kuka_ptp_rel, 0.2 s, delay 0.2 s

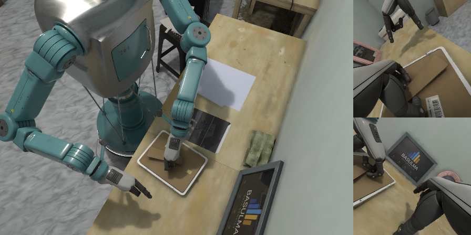R joints -16 47 22 124 47 -48 7, 452 -398 75, 29 4 -96, 95 12 29, 72, tips 15 -12 123, 16 106 124, 6 44 75. L joints 77 -15 -92 54 68 -43 2, 478 -221 14, 0 0 -100, -33 94 0, 27, tips 16 -17 106, 16 -76 108, 6 -43 75. Torso joints 234. Camera 683 -482 942, -27 40 -88, 83 56 -1

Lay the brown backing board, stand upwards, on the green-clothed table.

R: GRIP(72.3)
L: GRIP(23.2)
L: SET_thumb({thumb_x 1.1, thumb_y -4.8, thumb_z -0.6})
L: SET_index({index_x 1.1, index_y 4.9, index_z 0.0})
